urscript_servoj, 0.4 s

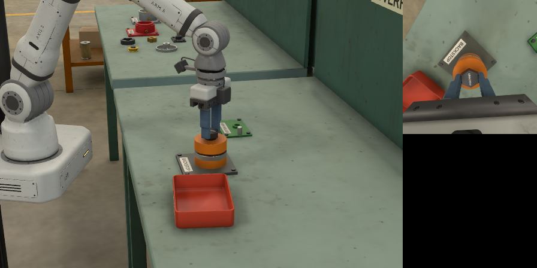R joints 12 22 98 0 60 10, 572 -107 91, 0 0 -100, 36 93 0, 35. Torso joints 391. Camera 815 -1568 680, -17 91 -37, 98 18 0
servoj([0.2051, 0.3819, 1.7185, -0.0036, 1.0402, 0.1682])
rq_move(174)
set_torso([0.391])

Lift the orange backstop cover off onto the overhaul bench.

servoj([0.2058, 0.3810, 1.7204, -0.0034, 1.0390, 0.0910])
rq_move(254)
